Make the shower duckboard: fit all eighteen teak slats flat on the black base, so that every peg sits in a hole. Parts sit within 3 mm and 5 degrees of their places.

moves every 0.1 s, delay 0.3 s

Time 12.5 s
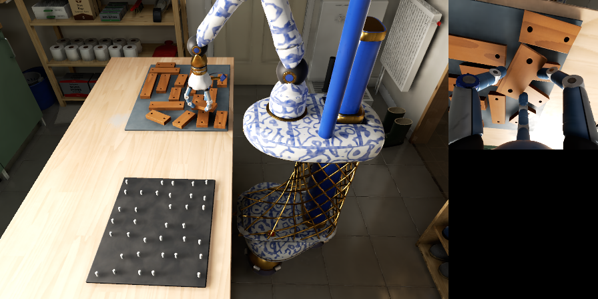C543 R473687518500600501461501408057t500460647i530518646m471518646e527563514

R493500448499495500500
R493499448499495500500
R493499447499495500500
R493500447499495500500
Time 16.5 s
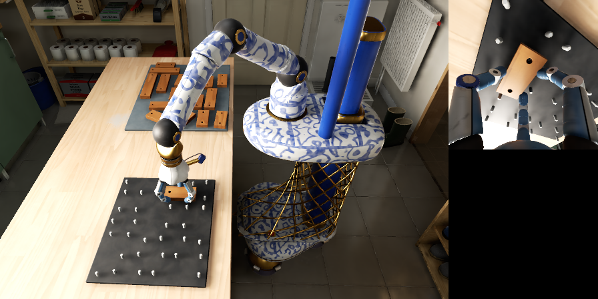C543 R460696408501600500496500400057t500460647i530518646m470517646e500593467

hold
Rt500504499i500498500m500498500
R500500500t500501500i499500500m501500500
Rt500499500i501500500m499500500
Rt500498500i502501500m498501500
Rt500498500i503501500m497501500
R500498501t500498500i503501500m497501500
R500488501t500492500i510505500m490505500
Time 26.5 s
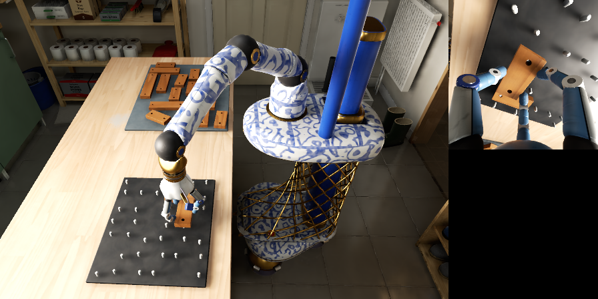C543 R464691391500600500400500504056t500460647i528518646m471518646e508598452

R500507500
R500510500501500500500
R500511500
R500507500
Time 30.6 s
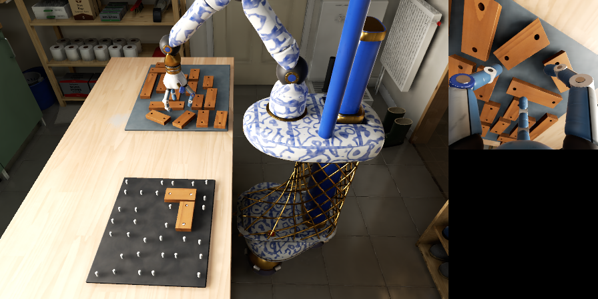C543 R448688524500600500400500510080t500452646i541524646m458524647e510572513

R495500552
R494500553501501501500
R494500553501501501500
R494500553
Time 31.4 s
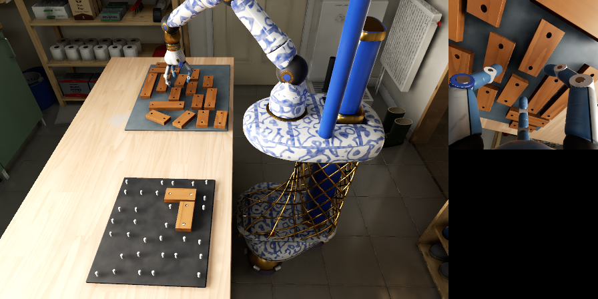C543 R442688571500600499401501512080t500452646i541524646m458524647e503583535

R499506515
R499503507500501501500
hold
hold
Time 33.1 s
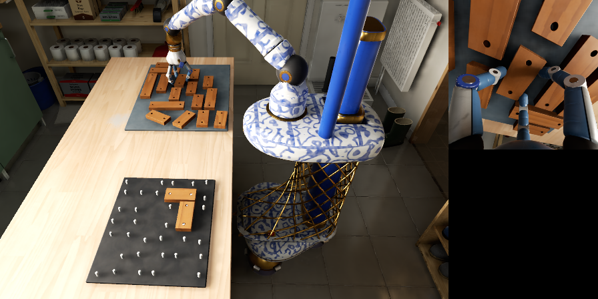C543 R440697587500600500401500513061t500460647i532519646m468519646e499595546

R500487500t500507499i497495499
R501477498i498495499m502496499
R501478486500499500500
R501483472i499495499m501495499
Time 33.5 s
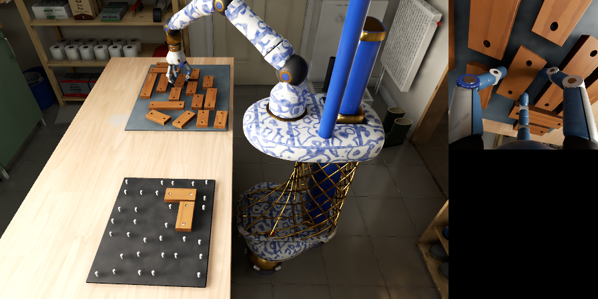C543 R440697587500600500401500513057t500461647i529519646m470519646e499595546

R502491459
R502497451
R502499447500499500500
R503499447i500495499m500495499
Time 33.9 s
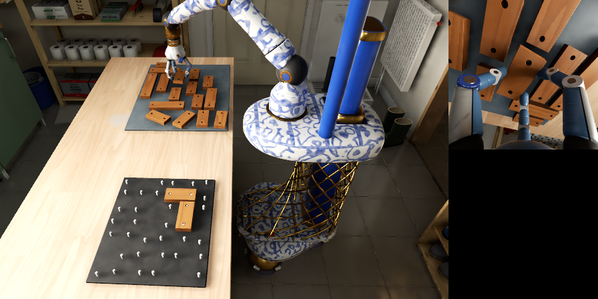C543 R440689583500600500401500512056t500461647i529518646m471519646e502589541

R503500447500499499500
R502500447
R502500447
R503499447499499500500
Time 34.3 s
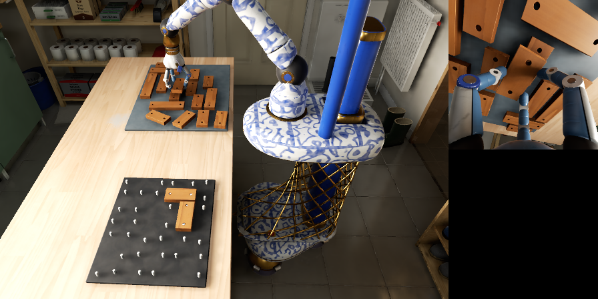C543 R442688561499600500401499512056t500460647i529518646m471518646e504580529

R502499446
R502500447
R502500447t500508498i500495500m499495500
R503499448499499499500
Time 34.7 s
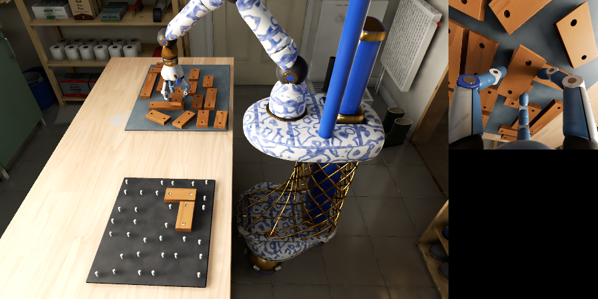C543 R443688534499600501401499510056t500460647i529518646m471518645e506575518

R503500447
R502500447500499500500
R502500446
R503499446499499500500
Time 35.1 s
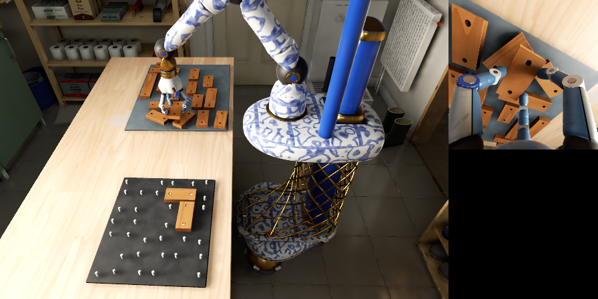C543 R444688511500600500400500510057t500460647i529518646m470518646e508573508

R503499447
R502500448
R502500447500499500500
R502499447
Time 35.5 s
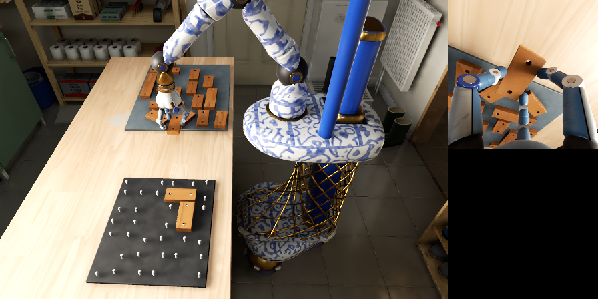C543 R445688490500600501400500509057t500460647i529518646m470518646e508574499

R503500448
R502500447499499500500
R502500447
R502499447499499501500
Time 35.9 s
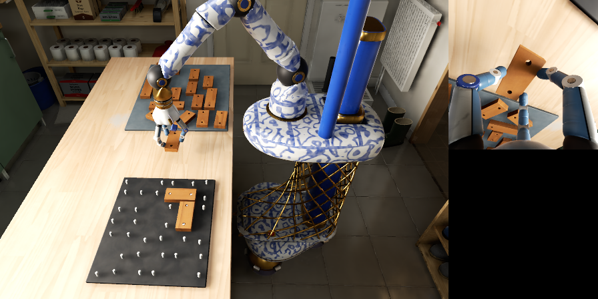C543 R447688464500600501400500508057t500460647i529518646m470518646e507576488

R503499446
R503500447
R503500448500499500500
R503500447
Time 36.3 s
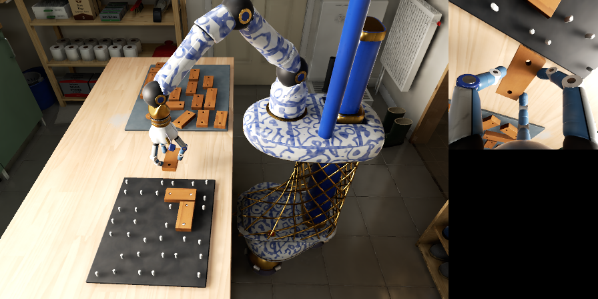C543 R448688440500600500400500506057t500460647i529518646m470518646e505581477

R503500446
R503500448499499501500
R502504455
R501507462
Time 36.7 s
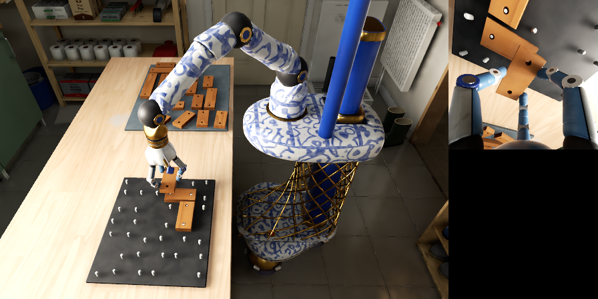C543 R449688419501600501400501505057t500460647i529518646m470518646e504590465

R501507474
R501506486499499500500
R500503494
hold
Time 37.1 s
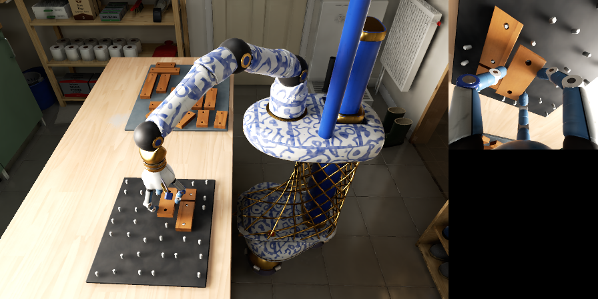C543 R451689398500600501400500505057t500460647i529518646m470518646e503604453

hold
hold
R500503500499500500500
R500506500499501499500
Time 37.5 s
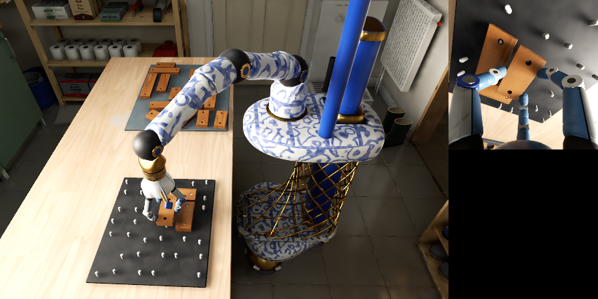C543 R451691392500600500400500504057t500460647i529518646m470518646e503608451

R499506501
R499506501
R500505500
hold
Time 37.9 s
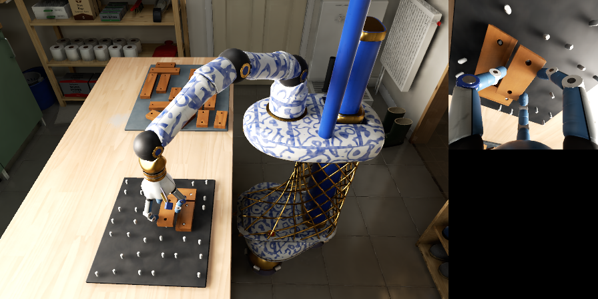C543 R451692392500600500400500504057t500460647i529518646m470518646e502608451

hold
hold
R500501501t500504499i500498500m500498500
Rt500501500i499500500m501500500
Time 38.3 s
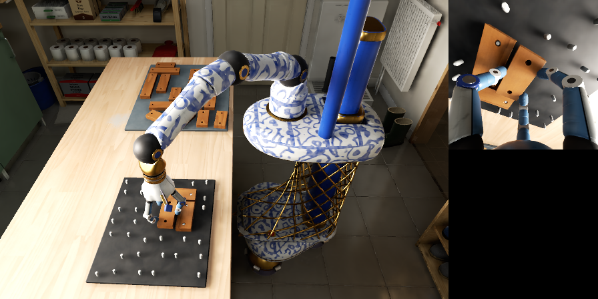C543 R451695392501600499400501505057t500460647i529518646m470518646e502609451

Rt500499500i501500500m499500500
Rt500498500i502500500m498501500
Rt500498500i503501500m497501500
R500499500t500497500i503501500m496501500
R501492500t500491500i510505500m491504500
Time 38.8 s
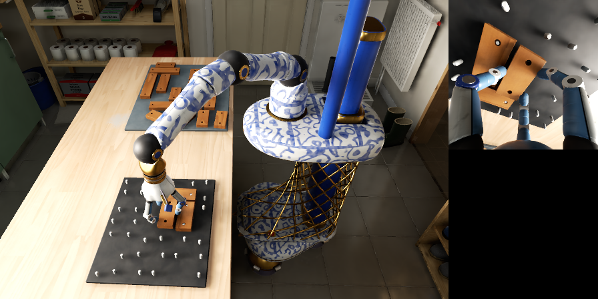C543 R451695392501600499400501505058t500459647i529518646m470519646e502609451

R500484502t500493500i510505500m491504500
R498483514t500497500m493504501
R495486529
R493492543
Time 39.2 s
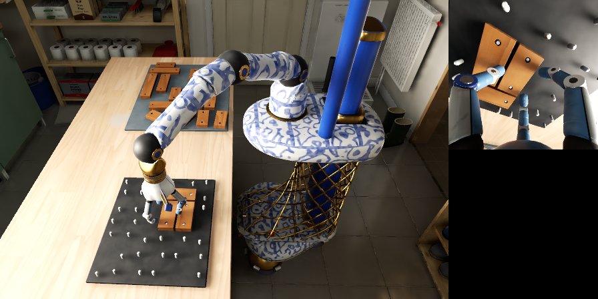C543 R451694392501600499400501505066t500455647i533520646m466520646e502608451

R492497551
R492499554
R491499555
R491500555501499500500
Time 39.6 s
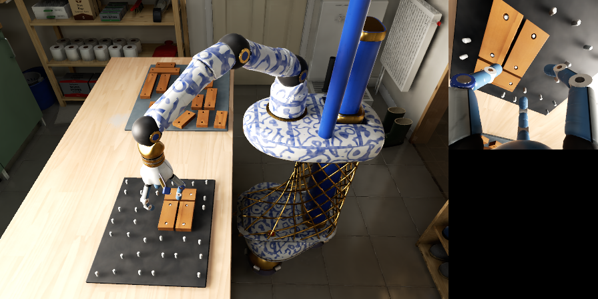C543 R449688404501600499400501505080t500452647i541524646m459524647e502598459

R491500556
R491499555
R491499555
R492500555
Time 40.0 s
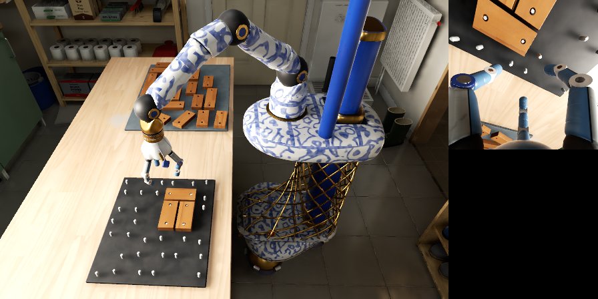C543 R445688428500600499400501504080t500452647i541524646m459524647e502587472

R491500555
R491500555
R491500555
R492500555
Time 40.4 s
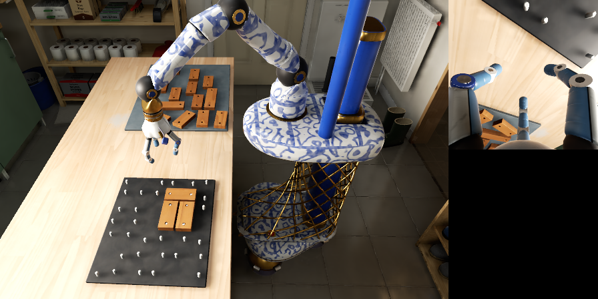C543 R441688452500600499400500504080t500452647i541524646m459524647e502582484

R492499555
R491499556
R491500555
R491500555501499500500
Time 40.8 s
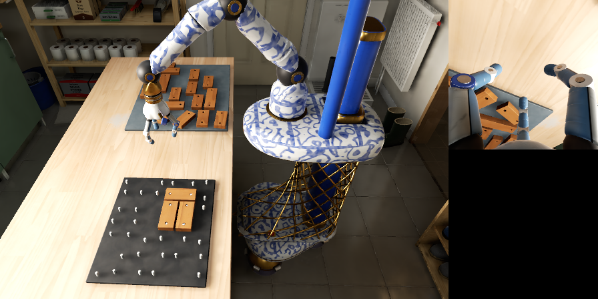C543 R437688476501600499400501504080t500452647i541524646m459524647e501579495

R492500554
R492500555
R491500555
R491500556
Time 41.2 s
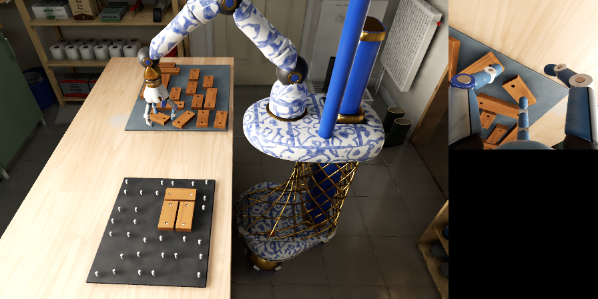C543 R432688501501600499400501503080t500452647i541524646m459524647e500580505

R492499554
R492500555
R492500555
R492500555
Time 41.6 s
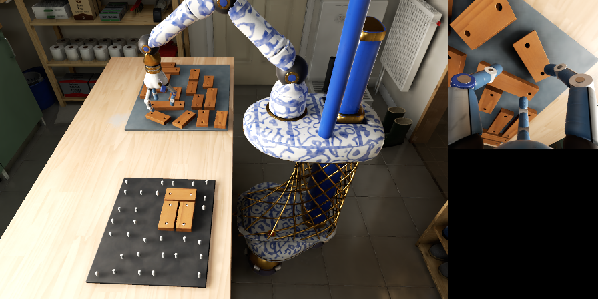C543 R428688525501600499400501503080t500452647i541524646m459524647e497583516

R491500555
R491500554
R492500554
R493503547
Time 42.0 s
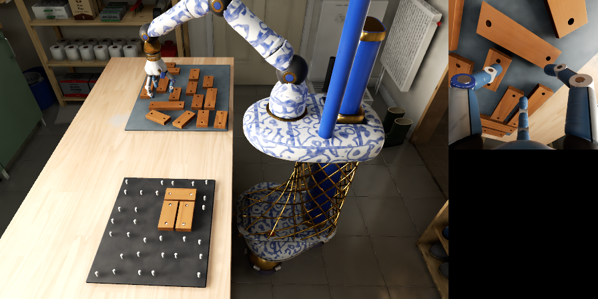C543 R424688550501600499400501503080t500452647i541524646m459524647e494590528

R494506538501499501500
R495507526
R497506516
R499504506
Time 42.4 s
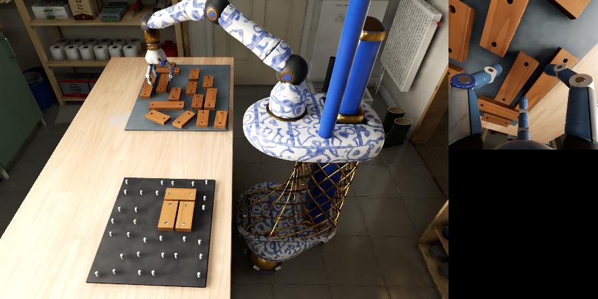C543 R421688573501600499400501503080t500452647i541524646m459524647e490602539

R500501502
hold
hold
R500505500t500503500i498498501m502498500
